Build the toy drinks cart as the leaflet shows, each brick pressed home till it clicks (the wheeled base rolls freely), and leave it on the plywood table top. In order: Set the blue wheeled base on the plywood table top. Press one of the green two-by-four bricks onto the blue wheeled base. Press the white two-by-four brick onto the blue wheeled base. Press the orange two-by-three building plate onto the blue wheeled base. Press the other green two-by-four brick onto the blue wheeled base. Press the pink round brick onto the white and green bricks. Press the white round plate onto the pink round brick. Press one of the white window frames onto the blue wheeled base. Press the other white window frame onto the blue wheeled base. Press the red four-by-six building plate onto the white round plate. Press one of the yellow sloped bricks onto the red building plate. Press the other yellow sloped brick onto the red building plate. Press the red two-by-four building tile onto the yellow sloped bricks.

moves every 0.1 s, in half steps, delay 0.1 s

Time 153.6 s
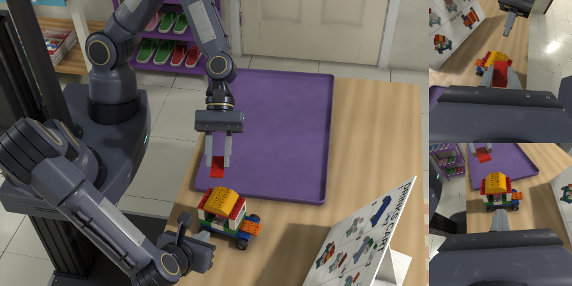C545 R476742426533557575592500460000e407656413 L484730464489563423401500515031e464650571

L498508450498534500500
L498516450498534500500
L498526464500524500500
L499532480500512500500
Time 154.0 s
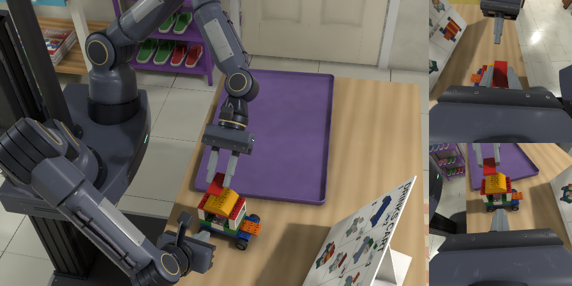C545 R476743426533557575592500460000e407656413 L483733452469563429408500539031e472658559

L499520494
hold
L498498502
hold
hold
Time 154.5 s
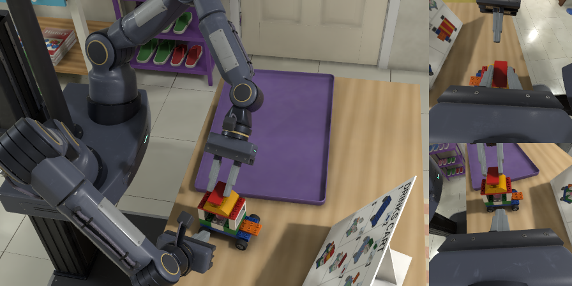C545 R476742426533557575592500460000e407656413 L483737451467563430409499542031e475663555

hold
L502502502500502498500
L504508501
L502508502
L500506502
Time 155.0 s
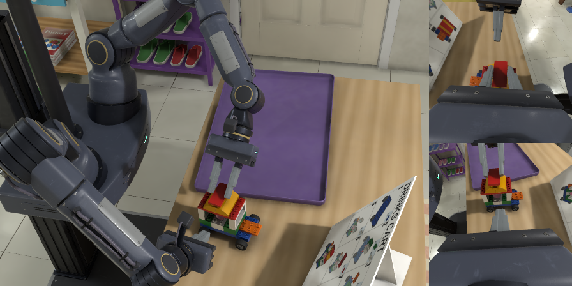C545 R476742426533557575592500460000e407656413 L484738450467563430410500543031e475663555

L498508502
L498510502
hold
L498508502502498500500
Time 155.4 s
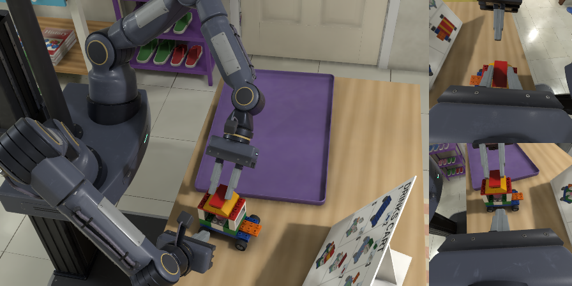C545 R476742426533557575592500460000e407656413 L484739450467563429410500543031e476664555

hold
hold
hold
L498506502
L498502502
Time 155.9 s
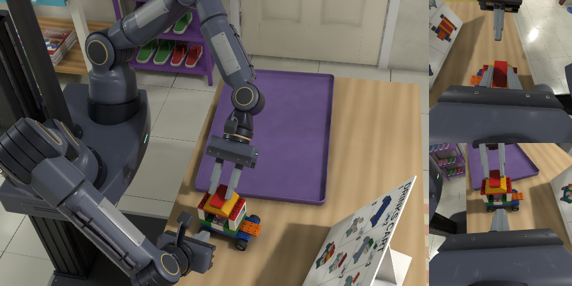C545 R476742426533557575592500460000e407657413 L484739450467563429410500543031e476664555

L498500502
L498500502500500500513
hold
hold
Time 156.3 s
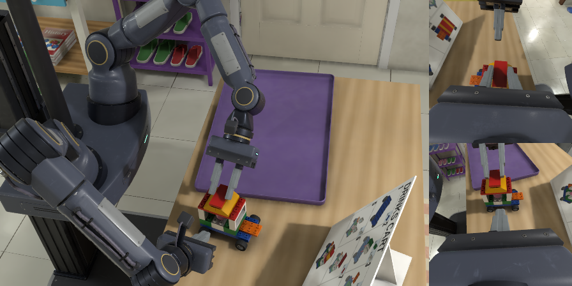C545 R476742426533557575592500460000e407656413 L484739450467563429410500543031e476664555

hold
hold
hold
L499494504500500500460
L499482504504500497460
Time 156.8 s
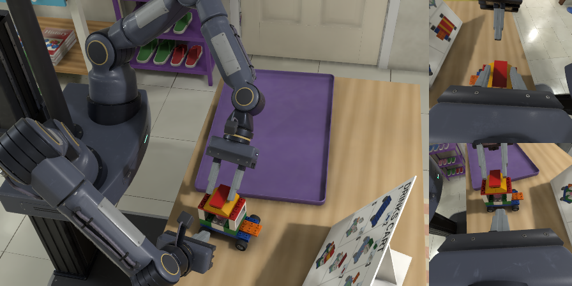C545 R476742426533557575592500460000e407656413 L484739450467563430410500543044e476664555

L498472502508500497460
L498476500517500491500
L498492502528500487500
L498498502532498485470
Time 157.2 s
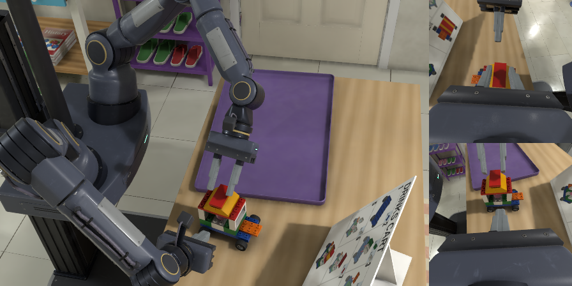C545 R476742426533557575592500460000e407656413 L484735450469569434410500543030e471660552

L499500504534498484500
L501500506534500484500
L501502504534500484500
L499502504534500482500
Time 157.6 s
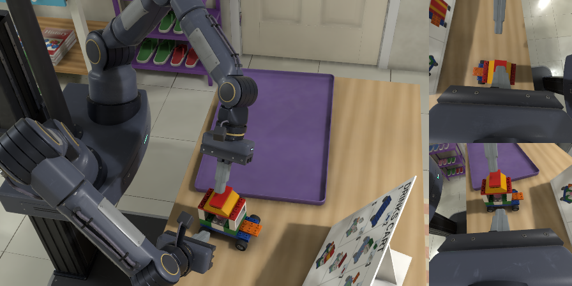C545 R476742426533557575592500460000e407656413 L484735451478586453409500542000e461654541

L499500504534500482500
L499498506534500484500
L499500506534500484500
L501498506532500485500
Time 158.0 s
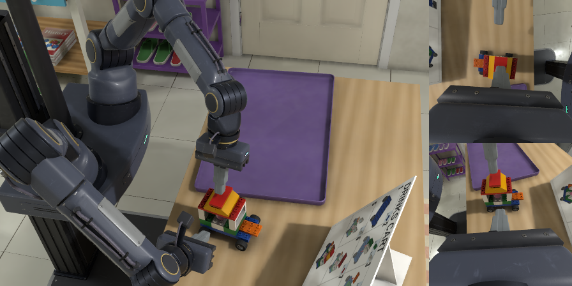C545 R476742426533557575592500460000e407656413 L485736451489597477409500542000e453654529

L501500506530500485500
L499510504521500490500
L499520504513500494500
L499518504
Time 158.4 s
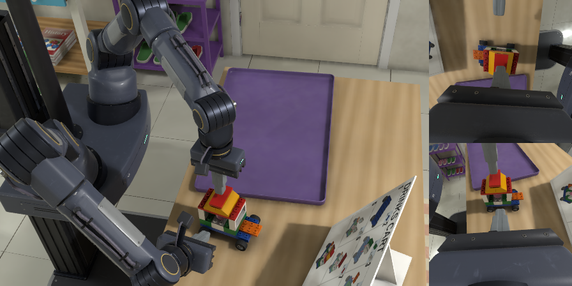C545 R476742426533557575592500460000e407656413 L485736452499600497409500542000e447658520

L498512502
L498510502
L498510502
L498516502
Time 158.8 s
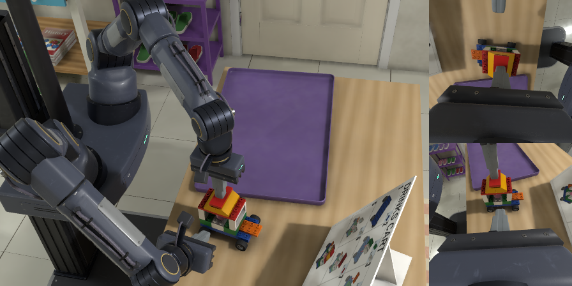C545 R476742426533557575592500460000e407656413 L485740452501600500409501542000e447659518

L498522502
L498528502
L497532505
L497528505
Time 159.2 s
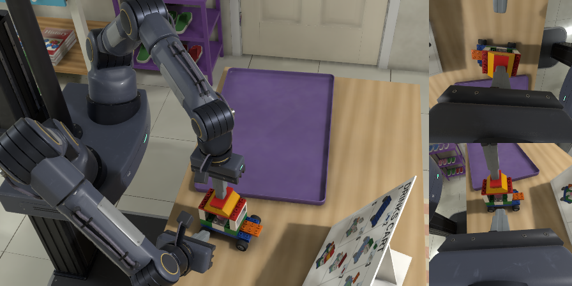C545 R476742426533557575592500460000e407656413 L485740452501600499409501542000e447659518

hold
L497518505
L495508505
L497498505
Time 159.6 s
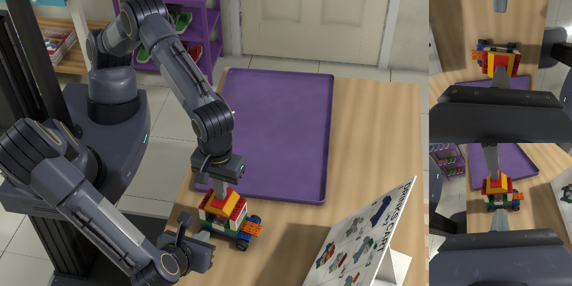C545 R476743426533557575592500460000e407657412 L485740452501600499409501542000e447659518

L496488503
L498478502
L498476502
L498486502
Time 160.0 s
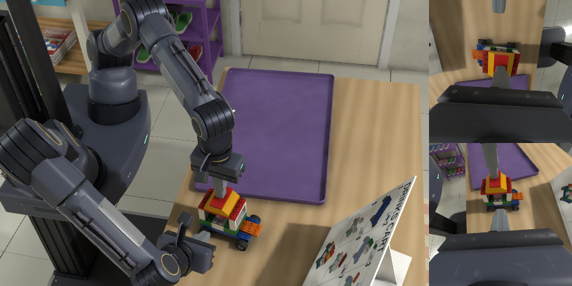C545 R476742426533557575592500460000e407656413 L485738452500600500409501542000e447659518

L498494502
hold
hold
R495490493500500500540 L499478504
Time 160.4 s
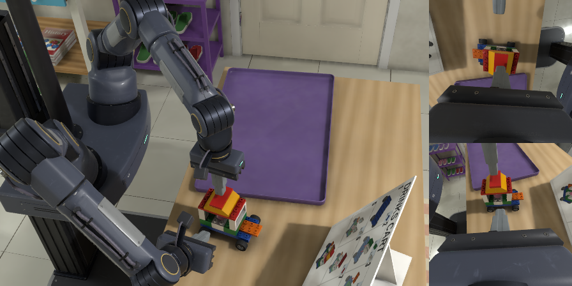C545 R476742426533557575592500460000e407656413 L485737452500600500409501542000e447658518

R489482482500500500540 L501456508496500503540
R483474472498500500540 L508444523487500506540e516472546
R481470469498500500540 L515444540476500512540
R483470472500498500540 L520450549468500515540
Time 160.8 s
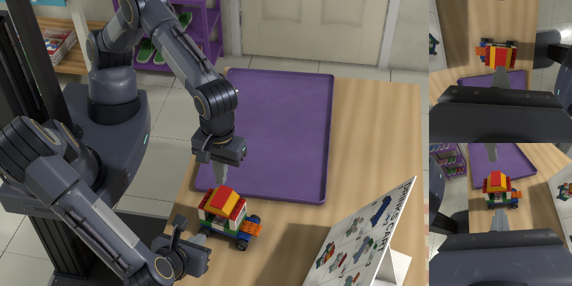C545 R474738421533558575592500460005e405655413 L486728455497600493409500542002e448655523

R489480480500498500540 L520464549466500516540
R494490489500500500540 L520468549466500516540
R496496499500500500540 L521466551466500516540
R498498502500500500540 L521466553466500516540
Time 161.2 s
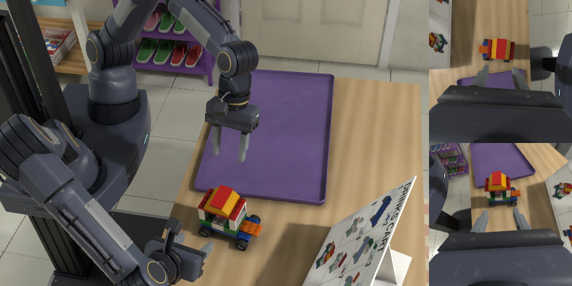C545 R472735417532558575592500460062e404655413 L491719465486594468409500542059e453647543

R498498502500500500540 L520468547468500515540
L516474538476500512529
L508482525483502509500
L503490516
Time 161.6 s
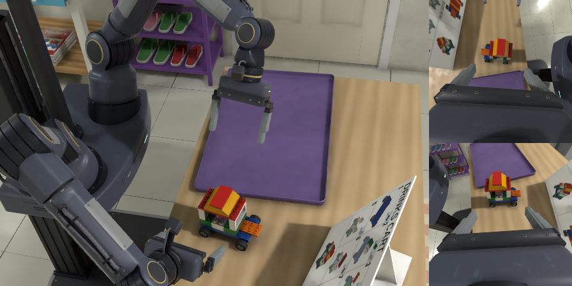C545 R472735417532558575592500460110e404655413 L496713474477583450409500542110e457645559

hold
hold
hold
hold
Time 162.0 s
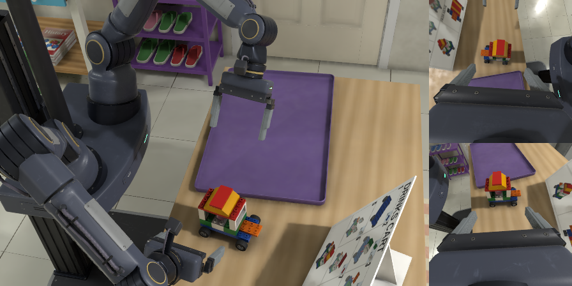C545 R472735417532558575592500460110e404655413 L496713475475582448410500543110e458646561

hold
hold
hold
hold
